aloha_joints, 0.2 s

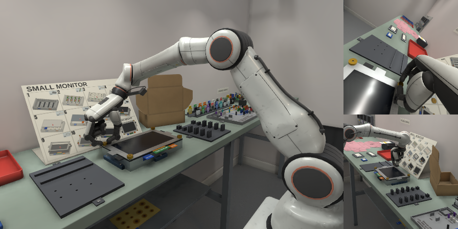R joints -4 32 74 17 84 -115, 685 188 41, -1 4 -100, 14 99 4, 3, tips 24 48 154, 26 83 156, 9 61 96, -14 57 85, -30 57 77. Torso joints 355. Base. Camera 11 531 339, 66 -71 -25, -73 -68 -2
[-0.066, 0.567, 1.283, 0.299, 1.461, -2.005, 0.02, 0.024, 0.048, 0.154, 0.026, 0.083, 0.156, 0.009, 0.061, 0.096, -0.014, 0.057, 0.085, -0.030, 0.057, 0.077, 0.355, 0.000, 0.000, 0.000]

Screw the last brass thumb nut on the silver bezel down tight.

[-0.085, 0.407, 1.522, 0.430, 1.080, -1.639, 0.00, 0.025, 0.052, 0.153, 0.027, 0.078, 0.154, 0.009, 0.061, 0.093, -0.014, 0.058, 0.082, -0.030, 0.058, 0.075, 0.355, 0.000, 0.000, 0.000]
